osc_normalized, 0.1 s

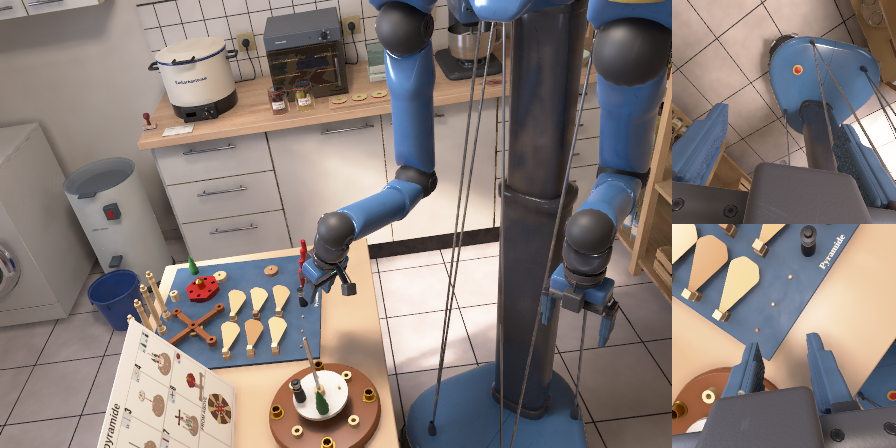R 392 -279 160, 3 -41 -91, -99 10 -7, 40. L 220 235 191, 0 0 -100, 0 -100 0, 94. Base. Camera 1005 470 1008, -56 -60 -57, -65 75 -14

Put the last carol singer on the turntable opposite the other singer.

[-0.063, -0.128, -0.009, -0.019, 0.026, 0.004, 0.16, 0.000, 0.000, 0.000, 0.000, 0.000, 0.000, -1.00, 0.000, 0.000, 0.000]
